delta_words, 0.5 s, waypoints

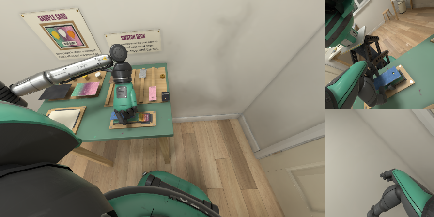R 285 -11 270, -48 4 88, 87 -11 48, 96, tips 15 -12 123, 21 106 124, 4 106 125, -13 107 122, -28 104 102. L -168 396 246, -3 100 0, -6 -1 100, 19, tips 17 -23 107, 17 -69 108, 6 -45 64, -10 -42 57, -22 -41 52. Base. Head 23 47. Camera 1245, -5 82 56, 100 6 0

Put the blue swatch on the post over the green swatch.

R right 0i500500500r500500500 L down 8 near 1 close 15t500497499i501505498m500500500r500501500l500500501 B500500500
